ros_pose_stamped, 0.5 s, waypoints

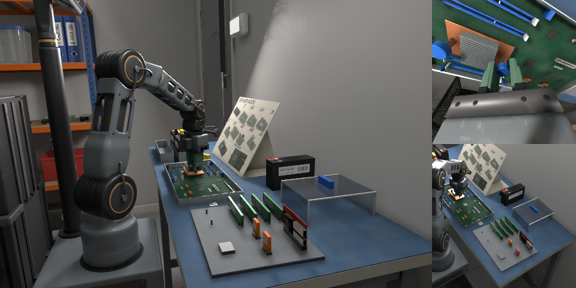R 340 289 65, 0 2 -100, 54 -84 -1, 23. Base. Camera 152 -783 362, 24 95 -21, 97 -25 -3
pose: {position: {x: 0.3397, y: 0.2886, z: 0.0648}, orientation: {x: -0.959, y: -0.282, z: 0.000, w: 0.008}}
gripper: {position: 0.0234}
base: {forward: 0.0000, left: 0.0000, turn_left: 0.000}

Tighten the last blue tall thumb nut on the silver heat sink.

pose: {position: {x: 0.3406, y: 0.2884, z: 0.0647}, orientation: {x: -0.985, y: 0.174, z: 0.000, w: 0.005}}
gripper: {position: 0.0180}
